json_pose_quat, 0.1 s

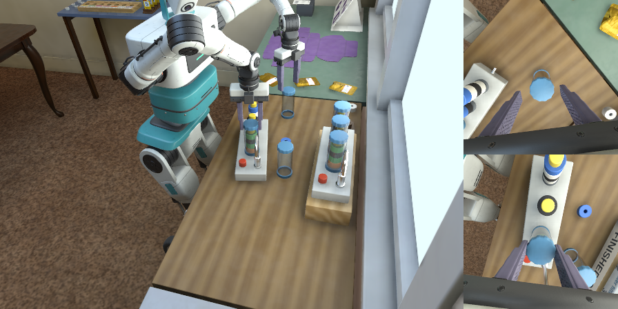R 342 -48 168, -1 0 -100, 93 37 0, 54. L 366 283 164, 0 0 -100, 41 91 0, 80. Base. Camera 795 -985 946, -38 65 -66, 89 45 -7
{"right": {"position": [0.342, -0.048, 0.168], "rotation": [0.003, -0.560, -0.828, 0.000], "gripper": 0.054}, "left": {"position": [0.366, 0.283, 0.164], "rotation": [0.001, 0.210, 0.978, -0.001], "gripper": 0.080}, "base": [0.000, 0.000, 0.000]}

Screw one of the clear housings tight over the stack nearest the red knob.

{"right": {"position": [0.341, -0.047, 0.169], "rotation": [0.003, -0.597, -0.802, 0.000], "gripper": 0.069}}
